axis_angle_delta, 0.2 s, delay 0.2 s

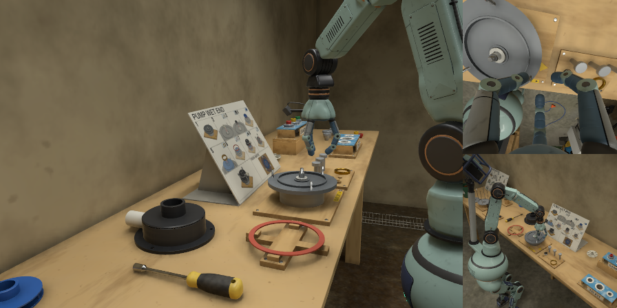R 293 -222 139, 1 1 -100, -36 -93 -1, 43, tips 0 -29 146, 26 15 147, -26 15 146. Base. Camera 89 796 372, 42 -88 -23, -91 -42 -4

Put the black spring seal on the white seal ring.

position: -2.0 -8.7 -1.7; rotation: -0.02 0.01 1.00 22.0; gripper: 4.4; thumb: 0.0 0.0 0.0; index: 0.0 0.0 0.0; middle: 0.0 0.0 0.1
